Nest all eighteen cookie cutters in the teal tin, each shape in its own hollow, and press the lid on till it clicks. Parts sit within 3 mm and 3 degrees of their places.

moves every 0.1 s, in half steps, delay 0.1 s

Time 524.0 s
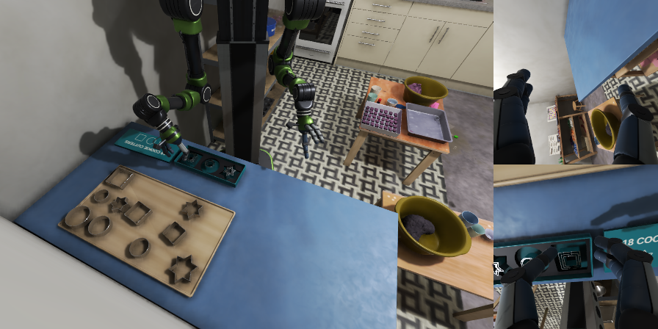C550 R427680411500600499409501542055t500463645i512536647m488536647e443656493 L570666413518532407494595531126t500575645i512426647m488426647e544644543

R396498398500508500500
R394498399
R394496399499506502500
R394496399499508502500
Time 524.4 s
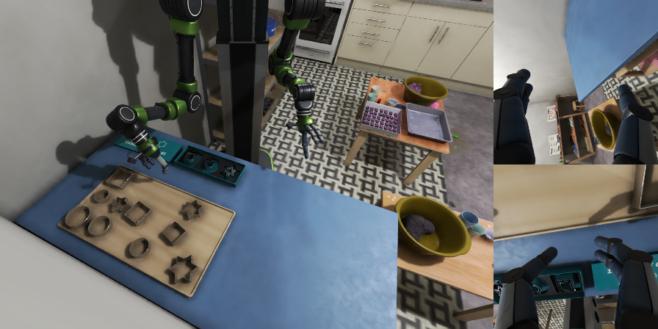C550 R410680394501600500411501546055t500463645i512536647m488536647e432653474 L570666413518532407494595531126t500575645i512426647m488426647e544644543

R397496399499508502500
R397500399500508500500
R400504402499506502500
R412518415499506502500
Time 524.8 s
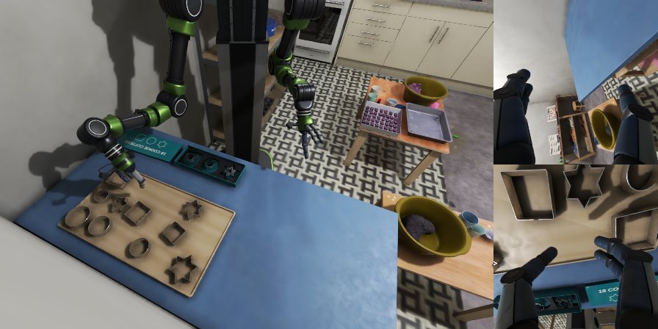C550 R393680377501600500413501550055t500463645i512536647m488536647e421646457 L570666413518532407494595531126t500575645i512426647m488426647e544644543

R429530432
R456532459
R479526479
R494514495499500502500
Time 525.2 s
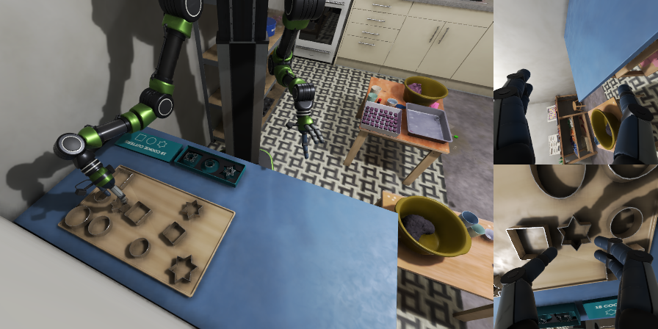C550 R380684364501600500414501552055t500463645i512536647m488536647e411636445 L569666413518532407494595531126t500575645i512426647m488426647e544644543

R500506500
hold
hold
hold
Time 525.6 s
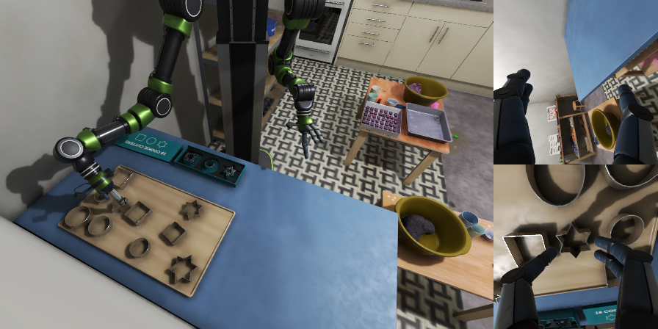C550 R379686363500600500414500552055t500463645i512536647m488536647e411636444 L569666413518532407494595531126t500575645i512426647m488426647e544644543

hold
hold
R503496503
hold
hold
R503498503
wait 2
R502508501t500497500i500503500m500503500
R500518500502500501500
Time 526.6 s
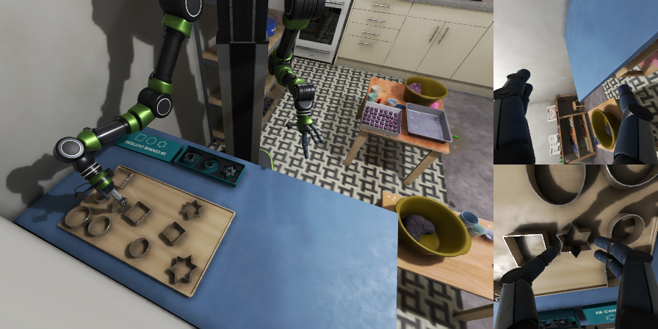C550 R380686363500600500414500552055t500463645i512536647m488536647e411636444 L569666413518532407494595531126t500575645i512426647m488426647e544644543

R500532500
R500536500
R502530501
R502518501
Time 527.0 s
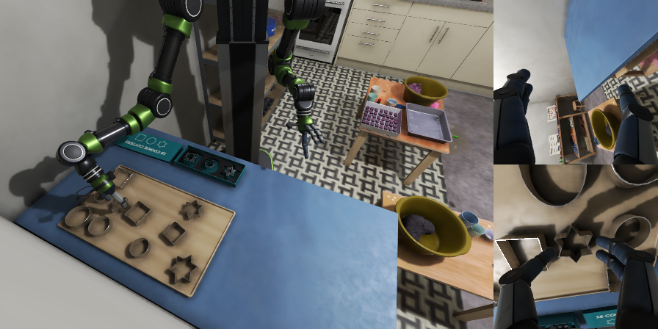C550 R379690363500600501415500552060t500461645i512538646m488538647e411635444 L569666413518532407494595531126t500575645i512426647m488426647e544644543

hold
hold
hold
Rt500504500i500496500m500496500
Rt500505500i500495500m500495500
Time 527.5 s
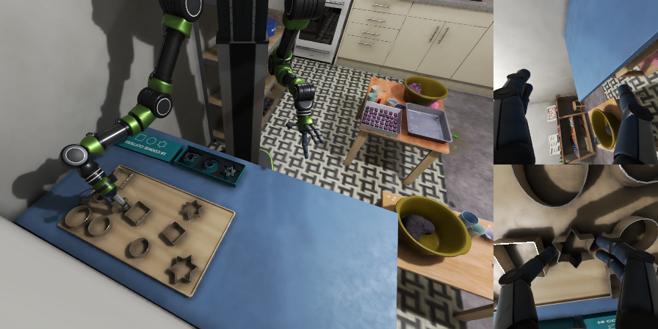C550 R379693363500600501414500552060t500461645i512538646m488538647e411636444 L569666413518532407494595531126t500575645i512426647m488426647e544644543

Ri500495500m500495500
Rt500505500i500495500m500495500
Rt500505500i500495500m500495500
Ri500495500m500495500
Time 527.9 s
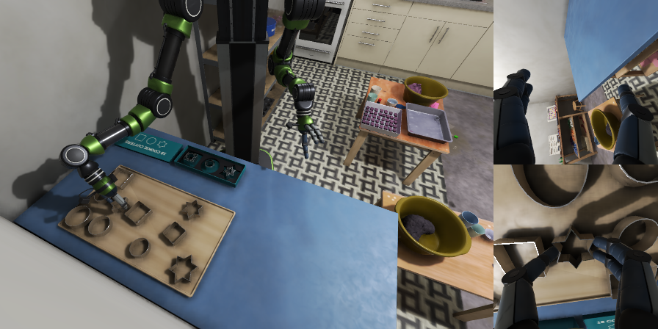C550 R379693363500600501414500552050t500466645i512533647m488533647e411636444 L569666413518532407494595531126t500575645i512426647m488426647e544644543

Rt500501500i500499500m500499500
Rt500504499i500497499m500497499
Rt500507499i500495499m500495499
hold
Rt500507499
Ri500494499
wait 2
R502484501
R505466504
R515436508500498500500
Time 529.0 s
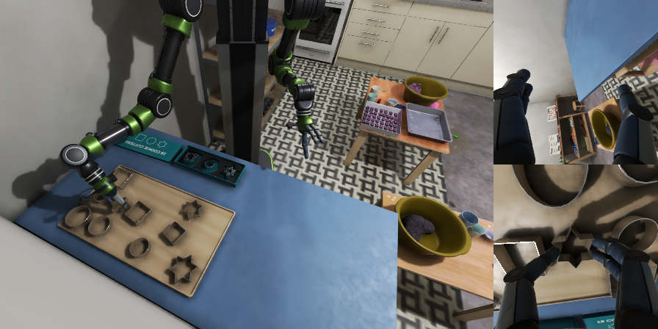C550 R379692363500600501414500552047t500468645i512532647m488532647e411636444 L569666413518532407494595531126t500575645i512426647m488426647e544644543

R535418515
R567424527500496500500
R597446538500496500500
R621470545500496500500
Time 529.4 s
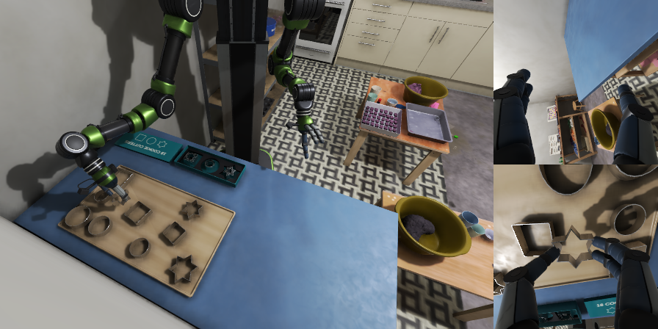C550 R386681365500600500414500551047t500468645i512532647m488532647e414638446 L569666413518532407494595531126t500575645i512426647m488426647e544644543

R631486548500496500500
R634494551500494500500
R632498552
R632500552501494498500
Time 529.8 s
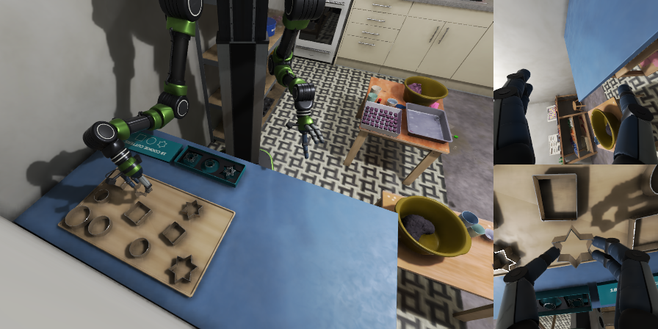C550 R406678373499600500412499548047t500468645i512532647m488532647e425646455 L570666413518532407494595531126t500575645i512426647m488426647e544644543

R632500552
R634498551501494498500
R632498549
R632498549500494497500
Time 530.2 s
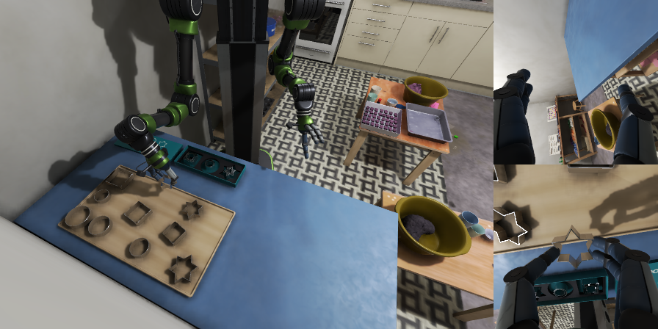C550 R431678383499600500411499546047t500468645i512532647m488532647e436652469 L570666413518532407494595531126t500575645i512426647m488426647e544644543

R632500552
R632500552500496497500
R632500552500496500500
R631498551500494500500
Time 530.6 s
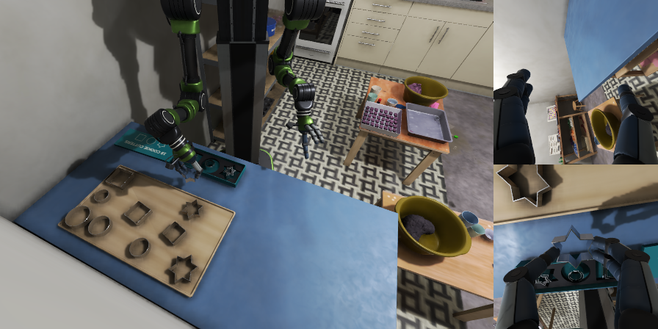C550 R449678390500600500410500544047t500468645i512532647m488532647e441654476 L570666413518532407494595531126t500575645i512426647m488426647e544644543

R631500551
R631502551500494497500
R627508550
R611520544500496497500
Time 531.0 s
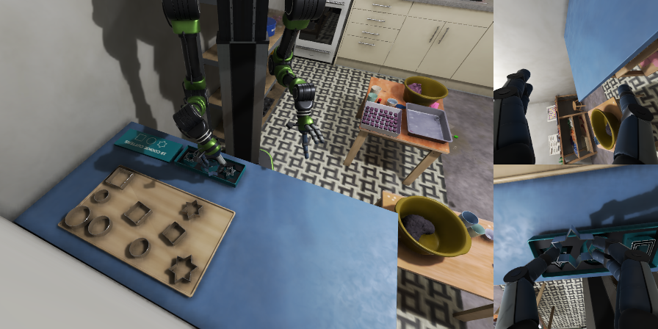C550 R473679400499600500409499541047t500468645i512532647m488532647e444656485 L570666413518532407494595531126t500575645i512426647m488426647e544644543

R587532534
R555534522
R526528512
hold
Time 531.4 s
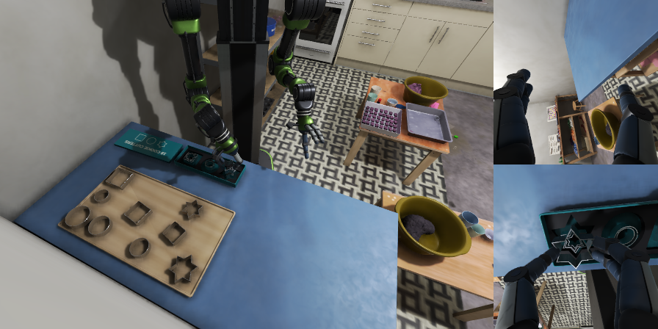C550 R484683404500600500408500540047t500468645i512532647m488532647e444656488 L570666413518532407494595531126t500575645i512426647m488426647e544644543

hold
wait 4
R500500500
R497500500
hold
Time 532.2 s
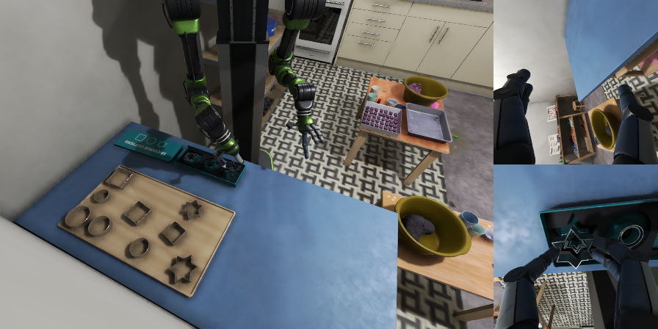C550 R485685405500600500408500540047t500468645i512532647m488532647e444656489 L570666413518532407494595531126t500575645i512426647m488426647e544644543

R499500502
hold
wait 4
R499508502
R497516503
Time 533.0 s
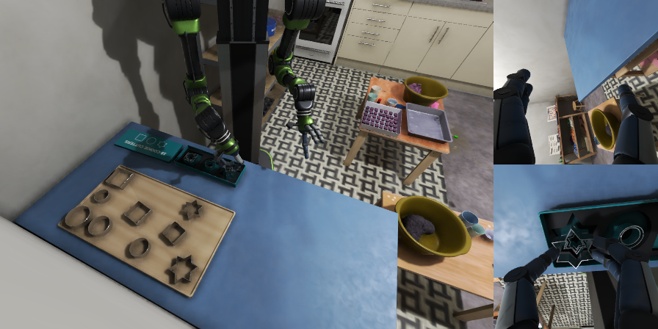C550 R485685404500600500408500540047t500468645i512532647m488532647e444656489 L570666413518532407494595531126t500575645i512426647m488426647e544644543

R496526505
R497530503
R497532503
R499530502
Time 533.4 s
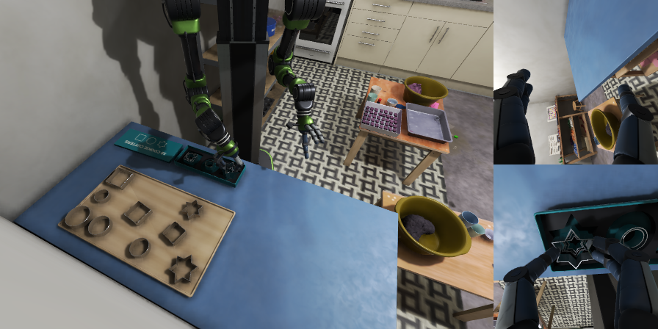C550 R484688405500600500408500540047t500468645i512532647m488532647e444656491 L570666413518532407494595531126t500575645i512426647m488426647e544644543

R499522502
R500514500
hold
hold
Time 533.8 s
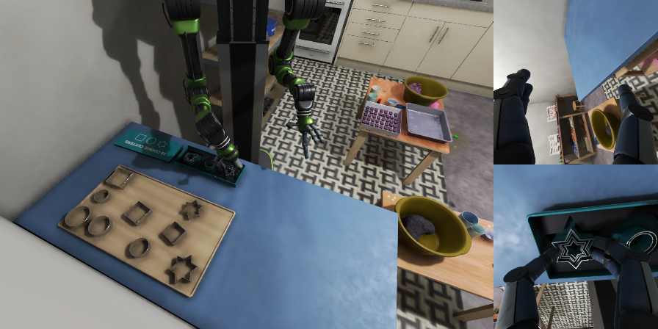C550 R484693405500600500408500540047t500468645i512532647m488532647e443656492 L570666413518532407494595531126t500575645i512426647m488426647e544644543

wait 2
Rt500503500i500497500m500497500
Rt500499500i500499500m500499500
Rt500498500i500502500m500502500
Rt500497500i500503500m500503500
Rt500497500i500504500m500505500
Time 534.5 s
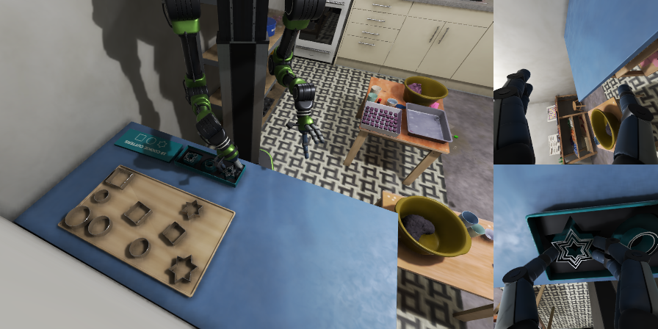C550 R484693405500600500408500540050t500465645i512533647m488533647e443656492 L570666413518532407494595531126t500575645i512426647m488426647e544644543

Rt500495500i500506500m500506500
hold
Ri500503500
hold
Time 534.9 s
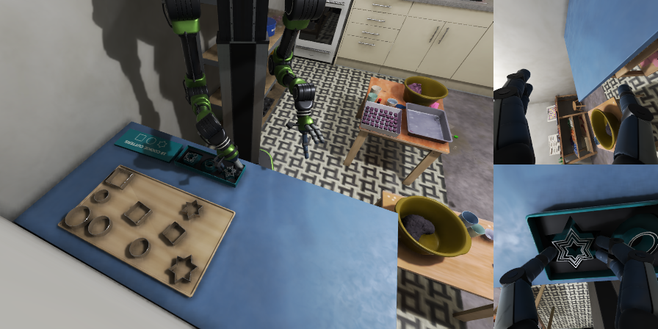C550 R484693405500600500408500540061t500461645i512538647m488538647e443656492 L570666413518532407494595531126t500575645i512426647m488426647e544644543

Rt500499500
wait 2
R500492503
R500476503
R489454498
R467430492
R437428484500502500500
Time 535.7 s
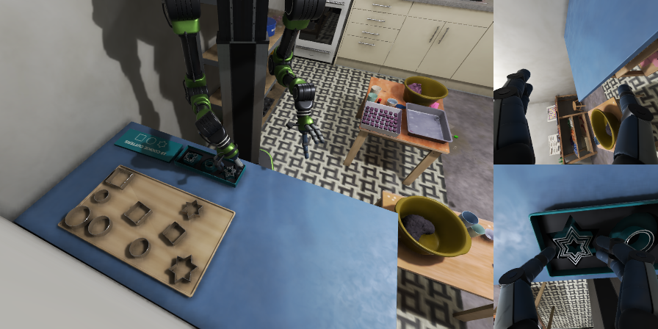C550 R484690405500600500408500540061t500460645i512539647m488539647e443656491 L570666413518532407494595531126t500575645i512426647m488426647e544644543

R404444479500504500500
R379466474
R366484470500504500500
R360494468502504501500
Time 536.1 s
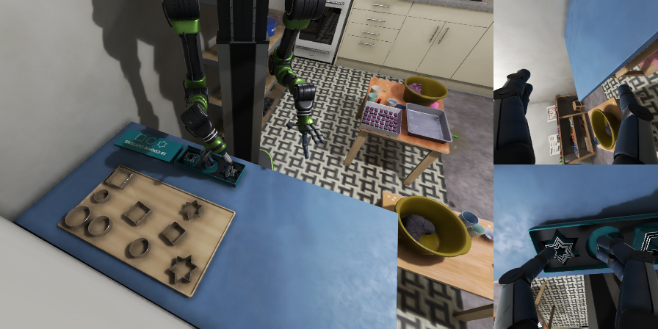C550 R468680400501600500409501541061t500460645i512539647m488539647e443656487 L570666413518532407494595531126t500575645i512426647m488426647e544644543

R360498468502504501500
R360498468500504503500
R362500469500504503500
R360500468499504502500
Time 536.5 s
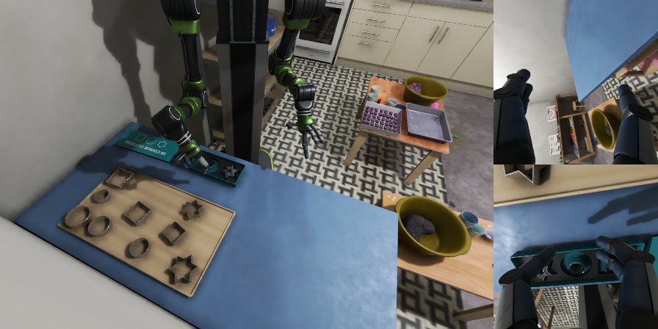C550 R445679394501600500410501543061t500460645i512539647m488539647e440655480 L570666413518532407494595531126t500575645i512426647m488426647e544644543

R362498469499504502500
R360498468499506502500
R362498469
R360498468500504503500
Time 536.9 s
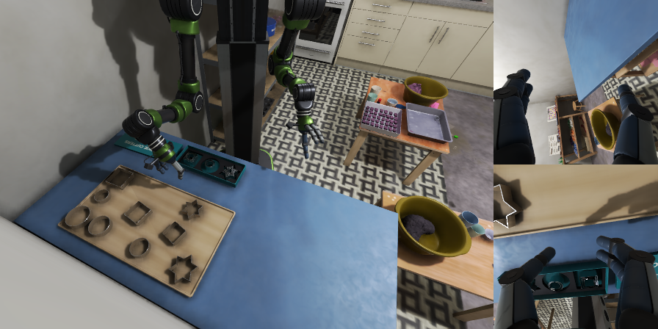C550 R426680389501600500411501545061t500460645i512539647m488539647e436654473 L570666413518532407494595531126t500575645i512426647m488426647e544644543

R362498469502504501500
R362498469
R362498469499504502500
R362496469499504502500
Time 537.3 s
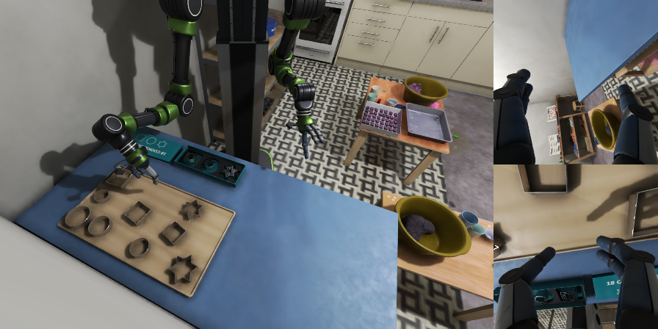C550 R403680383501600500412501547061t500460645i512539647m488539647e426650463 L570666413518532407494595531126t500575645i512426647m488426647e544644543

R362496469499506502500
R362498469
R363502468499504502500
R375510473499504502500
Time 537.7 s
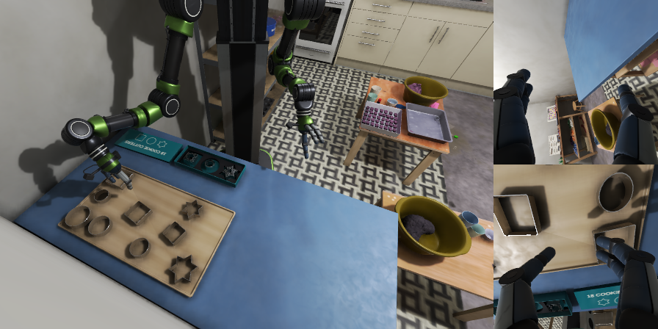C550 R380680377501600500413501550061t500460645i512539647m488539647e414642454 L570666413518532407494595531126t500575645i512426647m488426647e544644543

R395524477
R425532485
R458528493
R483518498
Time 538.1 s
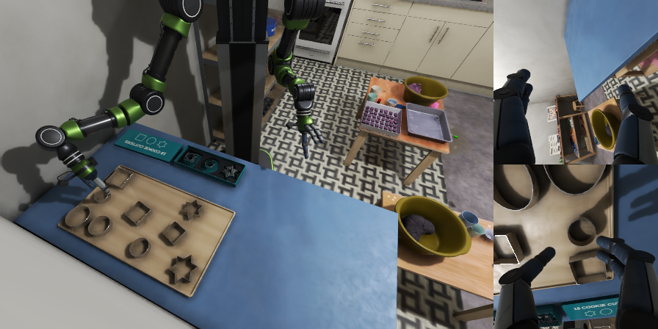C550 R362683372501600500414501551061t500460645i512539647m488539647e402633446 L569666413518532407494595531126t500575645i512426647m488426647e544644543

R497508500
hold
hold
hold
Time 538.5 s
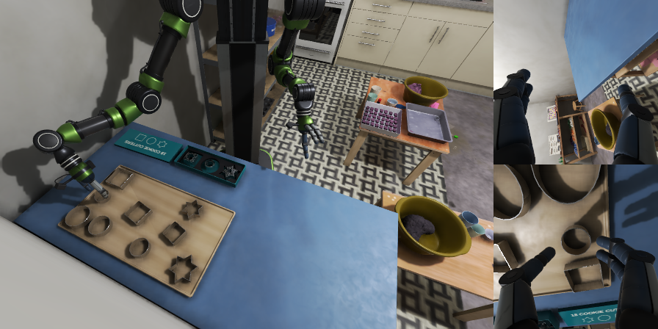C550 R359686371501600500414501551061t500460645i512539647m488539647e401631446 L569666413518532407494595531126t500575645i512426647m488426647e544644543

hold
hold
R503496503
hold
hold
R503498503
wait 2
R503508500502500501500
R503518500
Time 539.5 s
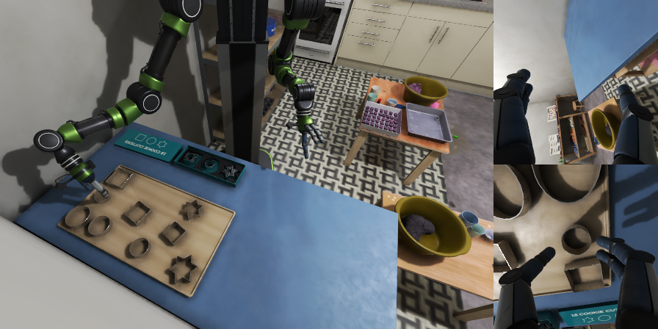C550 R360686372501600500414501551061t500460645i512539647m488539647e401632446 L569666413518532407494595531126t500575645i512426647m488426647e544644543

R501530498
R501536498
R502530501
R502520501
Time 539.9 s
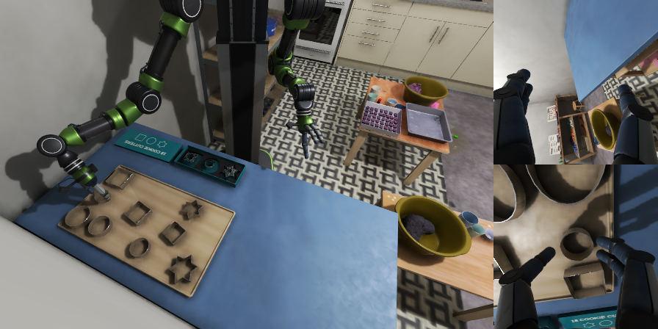C550 R360691371500600501414500551061t500460645i512539647m488539647e401631445 L569666413518532407494595531126t500575645i512426647m488426647e544644543

hold
hold
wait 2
Rt500505500i500495500m500495500
hold
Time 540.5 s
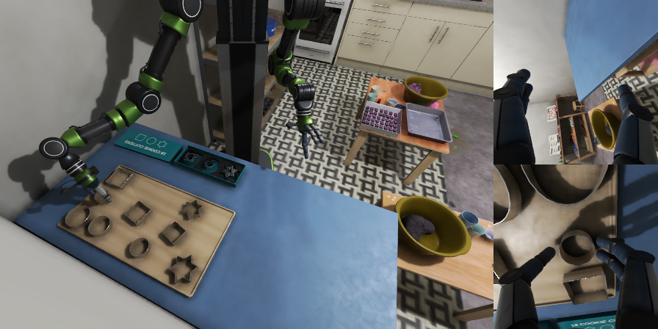C550 R360693371500600500414500551061t500460645i512539647m488539647e401631445 L569666413518532407494595531126t500575645i512426647m488426647e544644543

Rt500505500i500495500m500495500
Rt500505500i500495500m500495500
Rt500505500i500495500m500495500
Rt500505500i500495500m500495500
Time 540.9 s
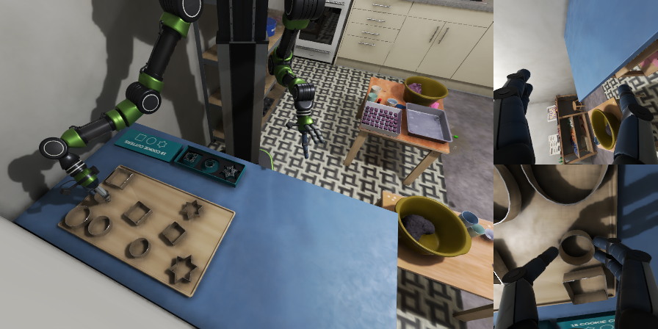C550 R360693371500600500414500551050t500466645i512533647m488533647e401631445 L569666413518532407494595531126t500575645i512426647m488426647e544644543

Rt500502500i500499500m500498500
Rt500505499i500496499m500496499
Rt500507499i500495499m500495499
hold
Rt500508499i500494499m500494499
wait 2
R503482503
R505466504
R515436508
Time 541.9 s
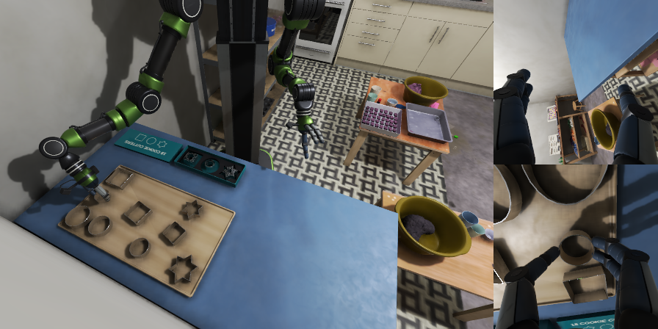C550 R360692371500600500414500551047t500467646i512532647m488532647e401631445 L569666413518532407494595531126t500575645i512426647m488426647e544644543

R532418512
R565424525
R595446538500498500500
R618470548
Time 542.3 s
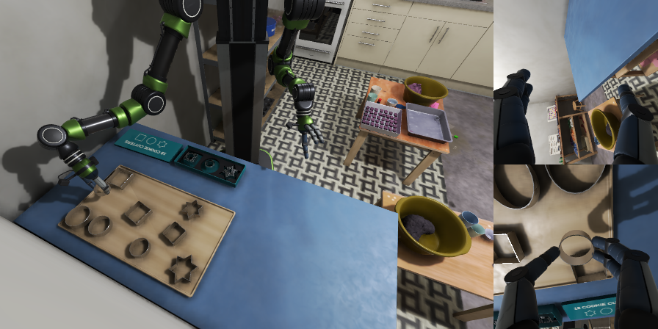C550 R368680374500600500414500551047t500467646i512532647m488532647e407637449 L569666413518532407494595531126t500575645i512426647m488426647e544644543

R628486551
R631494554
R631498554
R631498554501498498500
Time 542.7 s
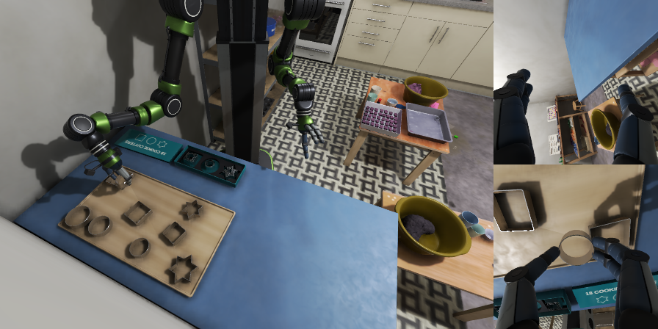C550 R386678382499600500414500550047t500468646i512532647m488532647e417645457 L570666413518532407494595531126t500575645i512426647m488426647e544644543

R632500552
R632500552
R631500551
R630498552
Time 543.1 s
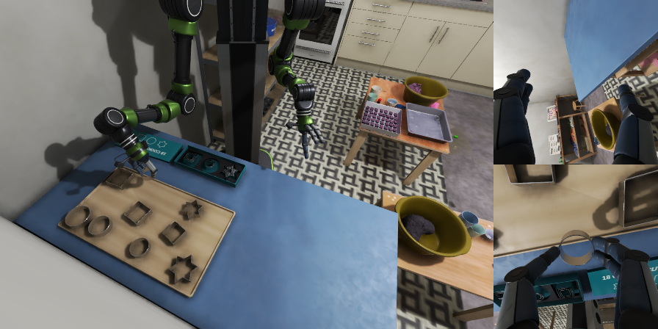C550 R410678392499600500413499550047t500468646i512532647m488532647e432653472 L570666413518532407494595531126t500575645i512426647m488426647e544644543

R630498552498498499500
R630498552
R630500552
R630500552501498498500
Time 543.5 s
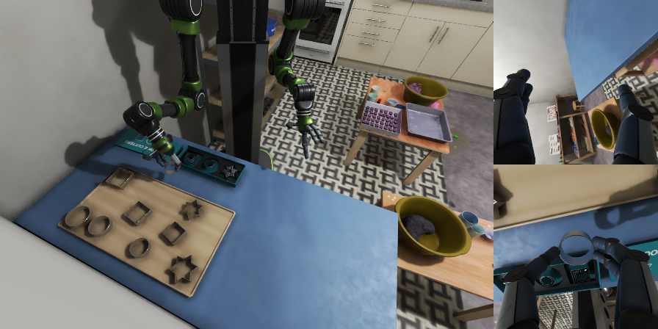C550 R428678399499600499413500549047t500468646i512532647m488532647e438655481 L570666413518532407494595531126t500575645i512426647m488426647e544644543

R628500554501498498500
R630502552
R625508551500498497500
R608522544
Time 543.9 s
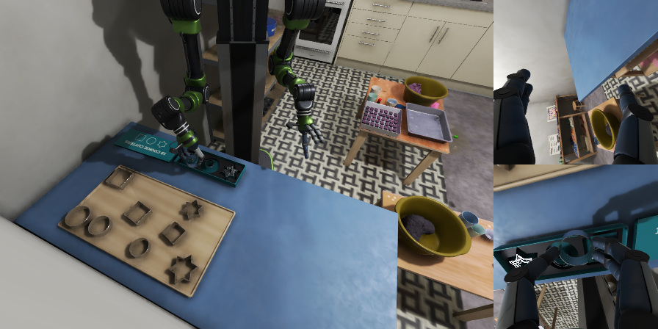C550 R449678408499600500412499548047t500468646i512532647m488532647e443656494 L570666413518532407494595531126t500575645i512426647m488426647e544644543

R583532536
R550534522
R526526512
R509516505
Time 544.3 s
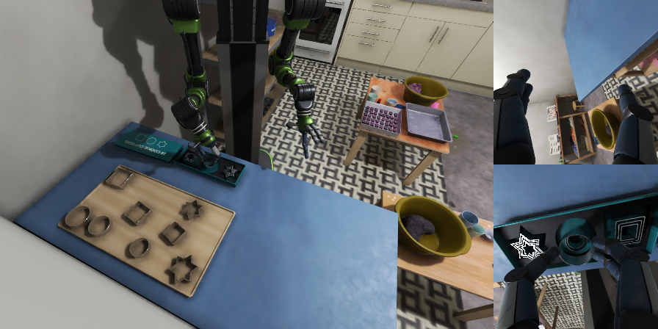C550 R462683414500600500412500548047t500468646i512532647m488532647e442656503 L570666413518532407494595531126t500575645i512426647m488426647e544644543

hold
hold
R500500500
hold
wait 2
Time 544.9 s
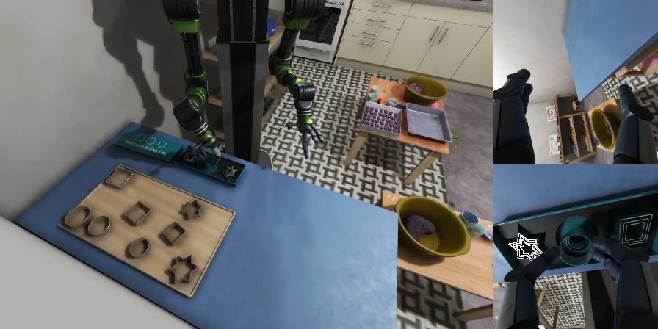C550 R463685414500600500412500548047t500468646i512532647m488532647e442656504 L570666413518532407494595531126t500575645i512426647m488426647e544644543

hold
R497500500
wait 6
R500508503
R499518504
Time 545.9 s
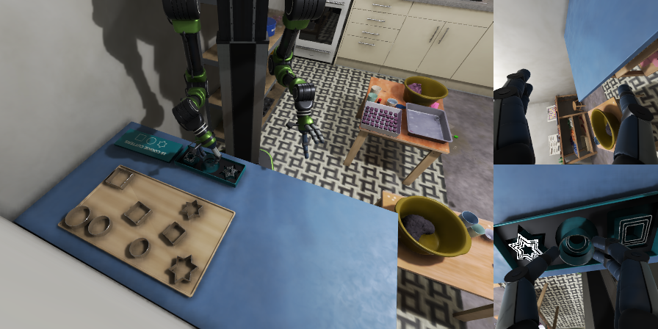C550 R462685414500600500412500548047t500468646i512532647m488532647e442656504 L570666413518532407494595531126t500575645i512426647m488426647e544644543

R499526504
R497530503
R499532502
R499530502
